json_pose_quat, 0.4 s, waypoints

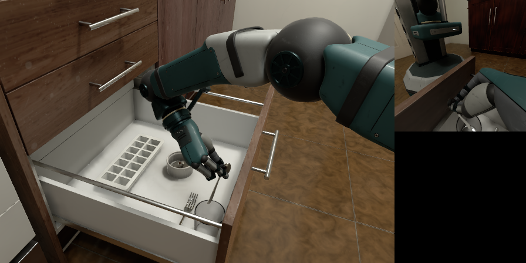R 497 -174 203, -60 -36 -71, -48 87 -3, 0, tips 15 38 125, 17 53 126, 6 44 65. Camera 337 252 625, 39 -72 -58, -86 -51 6
{"arm": {"position": [0.497, -0.174, 0.203], "rotation": [0.364, 0.225, -0.897, 0.108], "gripper": 0.000, "thumb": [0.015, 0.038, 0.125], "index": [0.017, 0.053, 0.126], "middle": [0.006, 0.044, 0.065]}}

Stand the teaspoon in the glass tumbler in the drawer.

{"arm": {"position": [0.497, -0.175, 0.171], "rotation": [0.358, 0.241, -0.897, 0.101], "thumb": [0.017, 0.045, 0.122], "index": [0.018, 0.046, 0.124]}}
